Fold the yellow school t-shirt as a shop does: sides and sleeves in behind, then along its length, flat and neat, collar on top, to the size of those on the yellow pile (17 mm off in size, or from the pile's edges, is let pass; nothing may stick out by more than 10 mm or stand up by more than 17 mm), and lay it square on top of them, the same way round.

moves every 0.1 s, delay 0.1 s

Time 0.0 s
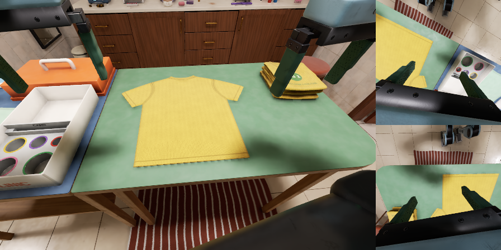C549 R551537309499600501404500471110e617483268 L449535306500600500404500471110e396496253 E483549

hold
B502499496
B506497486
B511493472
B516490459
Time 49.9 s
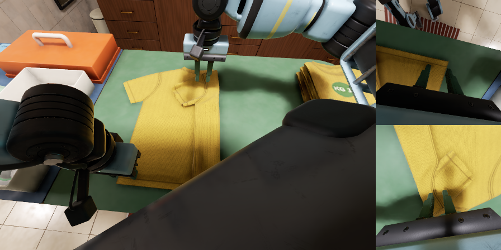C558 R508583349500600499401500510022e582537333 L462590275500600500401500511037e392520246 E470558

R463500503
R461501504500500500503e463497505
R459501504
R457501504501500501503
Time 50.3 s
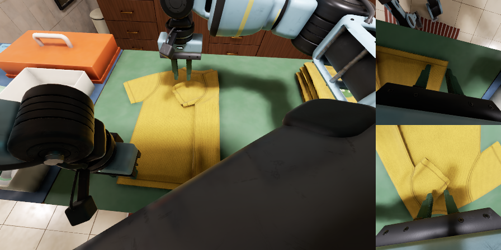C558 R490583351500600499401501510028e565537335 L462591275500600500401500511037e392520246 E470558

R457503504
R457502505500500500503
R458502504500500500500
R460503503
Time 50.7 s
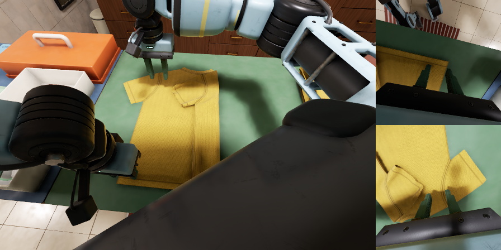C558 R471584353501600499401501510034e545537334 L462591275500600500401500511037e392521246 E470558

R463505503
R466507504
R469510503e466499487
R472511503
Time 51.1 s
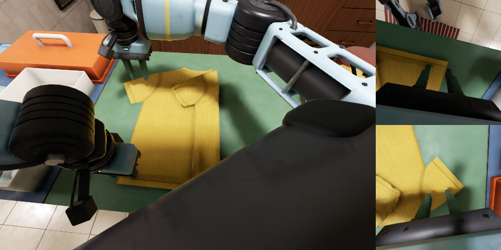C558 R454588354501600499401501510034e528537328 L462591275500600500401500511037e392520246 E470558

R476510502
R481509501
R490505501
R497501501
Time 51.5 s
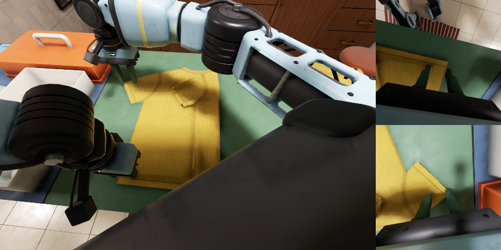C558 R448591355500600499401501510034e518538323 L463590275500600500401500511037e392520246 E470558

hold
hold
R501504501 L500505499
R502508502 L500510498
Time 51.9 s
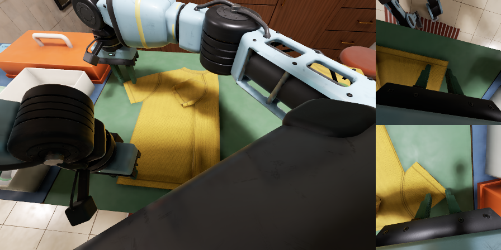C558 R448591355500600500401500510034e518538323 L462591275500600500401500511037e392521246 E470558

R502509501 L500510499
R501507500 L500507499
R501506500 L500505500
R500505500 L500505500
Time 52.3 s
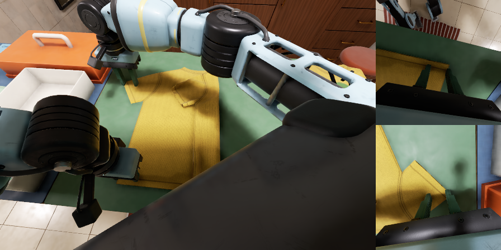C558 R448595356500600500401500510034e519540324 L463595275500600500401500511037e392523247 E470558

R500504500 L500504500
R500506500 L500504500500500500497
hold
hold
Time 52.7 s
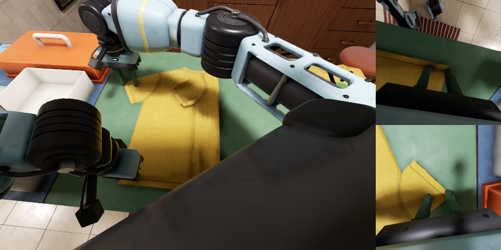C558 R448595356500600500401500510034e518540324 L463596275500600501401500511034e392524247 E470558

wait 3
R501505500 L499503500499500500503
R501504500500500499496 L499503500499500500496
R502504500 L500503500
R503504500500500500494 L502503500500500501490
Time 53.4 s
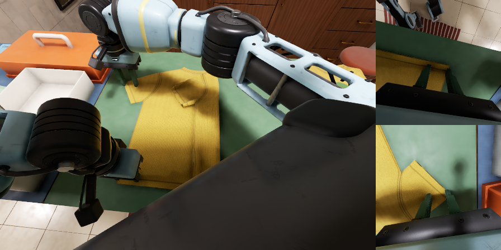C558 R448595356500600500401500510030e519540324 L463596275501600500401501511031e392524247 E470558

R503504500 L503503500500500501494
R504504500500500499495 L503503500500500500491
R504504500 L502503500
R504504500499500499494 L502503500500500500497
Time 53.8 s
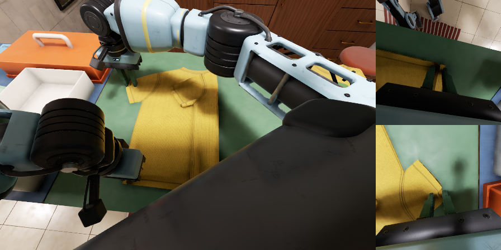C558 R450595356500600501401500510020e521540325 L464596275500600500401500511018e393524248 E470558

R504504500 L503503500
R504504500500500500496 L503503500500500500495
R504504500 L503503499e504498504
R504504500500500499497 L503503499499500500496
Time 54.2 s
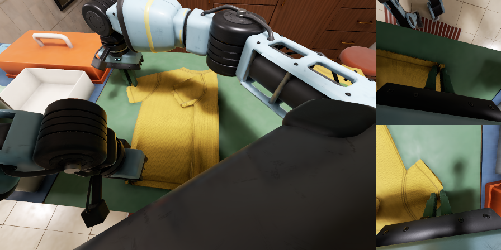C558 R451595355499600500401499510010e523541326 L465596275500600501401500511010e394523249 E470558

R504504500 L504504499
R504504500 L503504500
L502503500500500500500
hold
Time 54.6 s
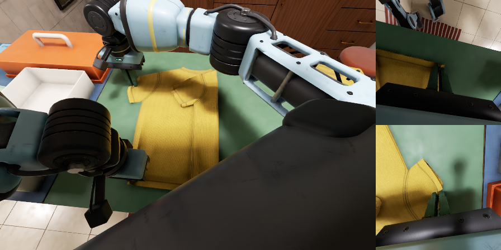C558 R452594355500600501401500510006e524541326 L466595274500600500401500511005e395523250 E470558

R502504501499500500495
hold
hold
R501504500500500499500
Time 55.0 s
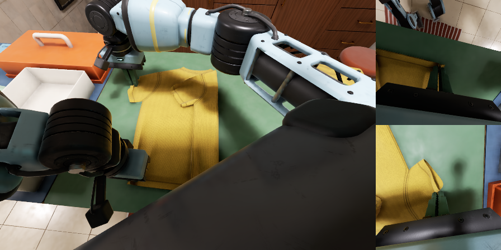C558 R452594355499600500401499510003e524541327 L466595274500600500401500511005e395523250 E470558

hold
hold
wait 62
R502496500500500501500 L501500500500500501500
R502489500500500503500 L501497500500500502500
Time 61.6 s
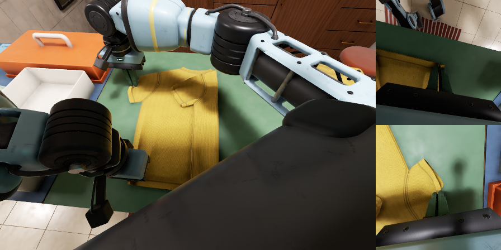C558 R452594355499600500401499510003e525540327 L466595274500600500401500510005e395522250 E470558

R502484501500500504500 L501496500500500502500
R503483500500500504500e511490506 L501495500500500502500
R504482499500500504500 L500495500500500503500
R506482499500500504500 L501496500500500503500
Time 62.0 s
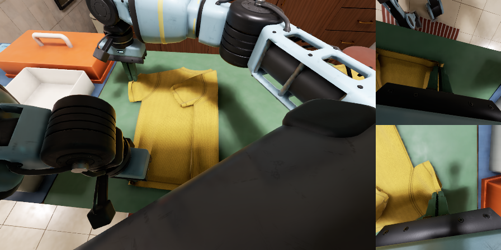C558 R454586355493600501401493510003e531537329 L467593274496600500401496511005e397520251 E470558

R508482499500500505500 L502496500501500503500
R510481499500500505500 L502495500501500503500
R512481499500500505500 L503495499500500503500
R514482499501500505500 L504495499500500503500
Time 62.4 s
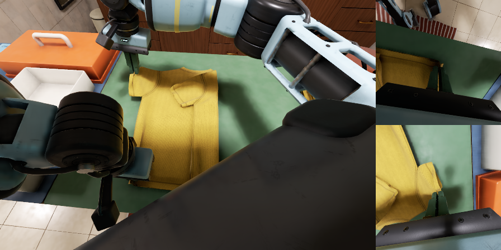C558 R458578354485599501402485510003e540535332 L468591274491600501401491510005e400518253 E470558

R516483499501500505500 L504495500500500503500
R518484498500500506500 L504496500500500504500
R521485498500500506500 L505496500500500504500
R523487498500500506500 L505496499500500504500
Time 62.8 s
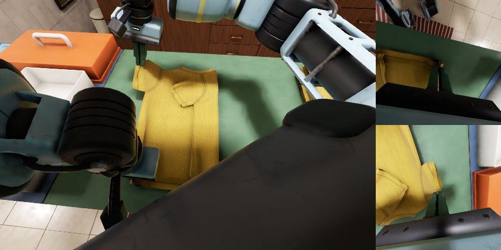C558 R466570354477597503403477510003e552534335 L470589274486599501402486510005e404516255 E470558

R524489497500500506500e535498502 L505497499500500504500
R525491497500500506500 L506498499501500503500
R526493497500500506500 L506498500501500503500
R527496497500500507500 L506498500500500504500
